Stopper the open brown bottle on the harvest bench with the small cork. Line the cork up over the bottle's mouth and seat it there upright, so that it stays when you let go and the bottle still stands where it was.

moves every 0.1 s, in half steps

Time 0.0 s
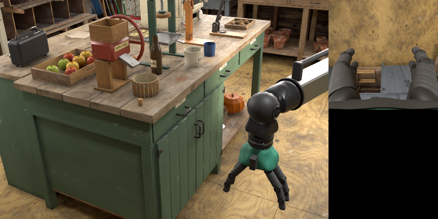C527 R558665452500600500587500451126t518426647i518574647m482574647r482426647e576603469

Rt500501500i500499500m500499500r500501500
R495500512498504500500t500509500i500491500m500491500r500509500
R485500531498510502500t500512500i500488500m500488500r500512500
R473500554496518504500t500511500i500489500m500489500r500511500
R464500573492524505500t500507499i500490499m500490499r500510499
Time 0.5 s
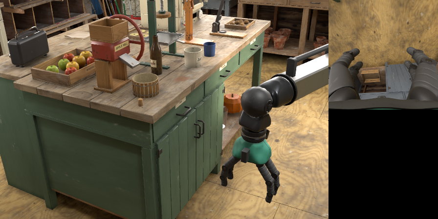C527 R553665461498600497582500443105t518439647i518561647m482561647r482439647e574603476

R458498589491528507500t500506500i500489500m500489500r500511500
R455498597491532507500t500505500i500489500m500489500r500511500
R453498596491532507500t500506500i500488500m500488500r500512500
R452498596493532509500t500507500i500489500m500489500r500511500
R453496598495532510500t500508500i500489500m500489500r500511500
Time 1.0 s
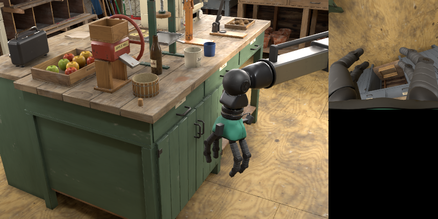C527 R540664487489599491561500421078t518449647i518543647m482543647r482457647e569603503

R455496599495532510500t500509500i500488500m500488500r500512500
R455496597493532509500t500509500i500488500m500488500r500512500
R455496597495532510500t500509500i500489500m500489500r500511500
R455496597497532512500t500511500i500495500m500495500r500505500
R455496597497532512500t500512500i500496500m500496500r500504500
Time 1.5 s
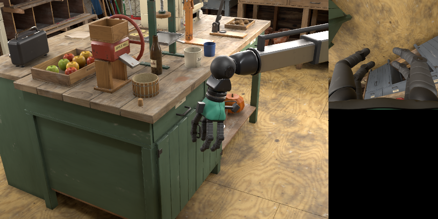C527 R528663514477597492534500406049t518465647i518529647m482529647r482471647e565603527

R457494597497532512500t500501499i500497499m500497499r500503499
R457492597497532512500t500509498i500483496m500483496r500517496
R457492597499532512500t500505500i500499500m500499500r500501500
R455492597499532512500t500509499i500491498m500491498r500509498
R455492597499532512500t500500501i500508502m500508502r500492502
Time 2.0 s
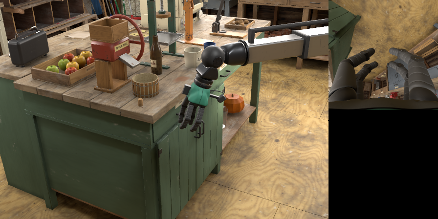C527 R515661541465594498504499400029t518475646i518520645m482520645r482480645e561603548

R457492597501532512500i500506501m500506501r500494501
R459490597503534512500
R458490595503534512500
R458490595503532512500
R457490597503532510500
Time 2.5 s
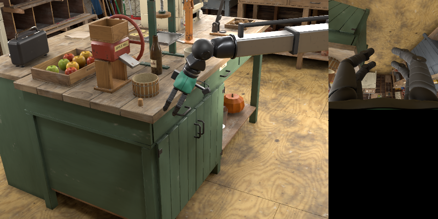C527 R503658568456589512473500404038t518473647i518527646m482527646r482473646e555603565

R457488597505532510500
R457488597505534512500
R458486595505534510500
R458486595507532511500
R456486595507532511500
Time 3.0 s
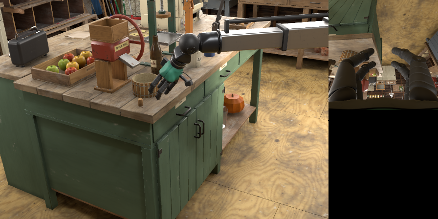C527 R491655595454583530445500417038t518473647i518527646m482527646r482473646e545603579

R456486595507534511500
R458486595509534509500
R458486595509534509500
R460486587509530507500
R463486577507526507500
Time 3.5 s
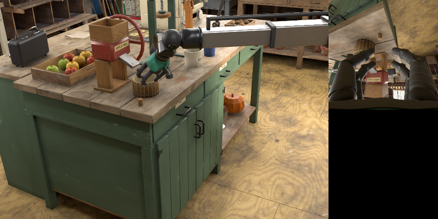C527 R480651621460577550422500437039t518473647i518527646m482527646r482473646e530603591

R471488560508522505500
R480492544506516503500
R488494527504510502500
R495496514
hold
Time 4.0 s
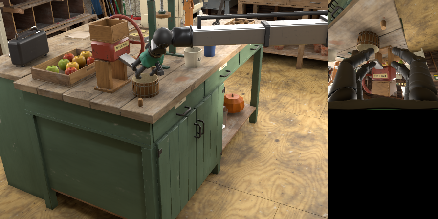C527 R476649630464574556416500446039t518473647i518527646m482527646r482473646e523603597

R500500500500500500500
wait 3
R500508500e498508498
R500522500e498522500
R500536500e498536500
R500546500e498542502
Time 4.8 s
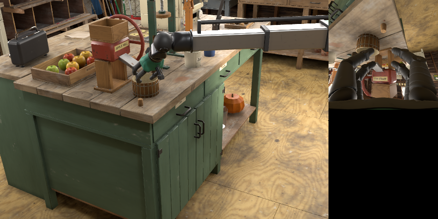C527 R476655630464574556416500446039t518473647i518527646m482527646r482473646e523608597

R500554500e496544504
R498556500e494544503
R498554500e496544504
R500550500e498542500
R502550500e500542500
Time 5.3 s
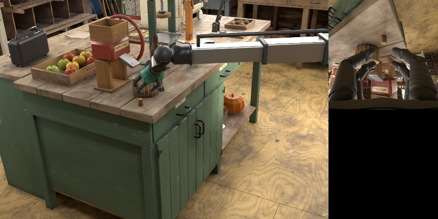C527 R476668630465576555416500446039t518473647i518527646m482527646r482473646e522620597

R500552500e500542500
R500550500e498544500
R500550500e500542500
R500550500e498542500
R500546500e500544498
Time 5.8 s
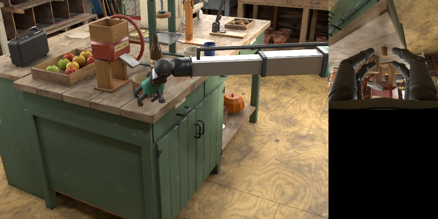C527 R476680630465575555416500446039t518473647i518527646m482527646r482473646e522633597

R500536500e503542494
R500522500e502526496
hold
hold
R484498517
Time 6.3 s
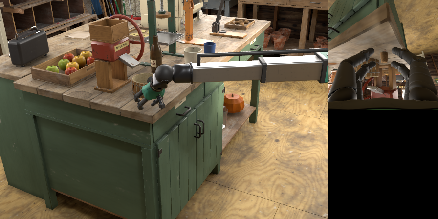C527 R475684630464574556416500446039t518473647i518527646m482527646r482473646e523639597

R469500535
R464502547
R470500544
R479500534t500504499i500494499m500494499r500506499
R486500523t500502500i500498500m500498500r500502500
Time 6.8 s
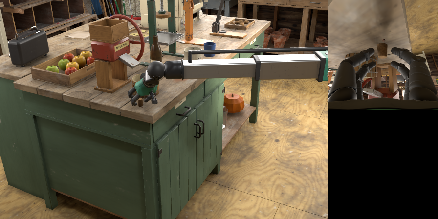C527 R468684640464575556416500446037t518473646i518526646m482526646r482474646e515639606

Rt500503499i500495499m500495499r500505499
R498500502t500500501i500501501m500501501r500499501
Rt500503501i500497501m500497501r500503501
Rt500510501i500496501m500496501r500504501
Rt500506500i500495500m500495500r500505500
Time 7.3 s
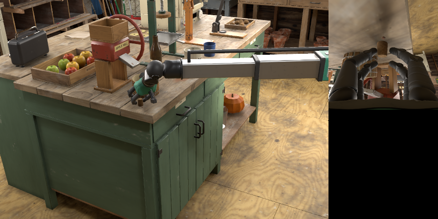C527 R467684642464574556416500446024t518481647i518521647m482521647r482479647e514639607

Rt500506500i500494500m500494500r500506500
Rt500503499i500496499m500496499r500504499
Rt500507497i500492497m500492497r500508497
Rt500509496i500488495m500490495r500511495
hold
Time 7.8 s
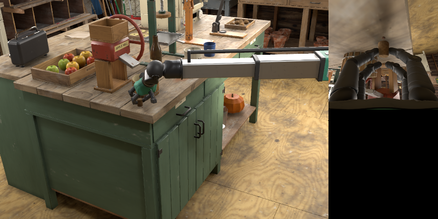C527 R467684642464574556416500446018t518485646i518518646m482510643r482490643e514639607

Rt500509497i500487495m500494498r500506498
hold
hold
R500496500
R500490500e500490500
R500480500e500480500
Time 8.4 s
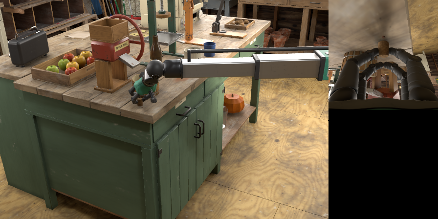C527 R467683642464574556416500446017t518485646i518518646m482507643r482493643e514638607

R500468500e500468500
R500458500e500460498
R500450500e502456496
R500442500e505456494
R500444500e503456494
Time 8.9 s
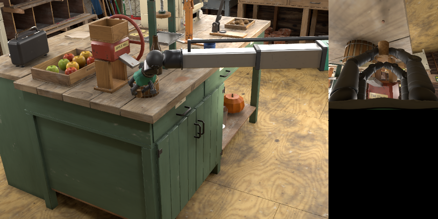C527 R467672642463573557416500446017t518485646i518518646m482507643r482493643e514627607

R500450500e500456498
R500450500e500456498
R500450500e500456498
R500450500e500458500
R500448500e500458498
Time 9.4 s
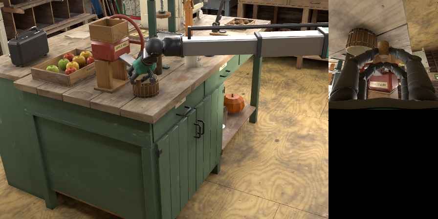C527 R467659642463573558416500446017t518485646i518518646m482507643r482493643e514614606

R500448500e500458498
R500450500e500456500
R500450502e500456500
R500450500e500458500
R500448500e500458498
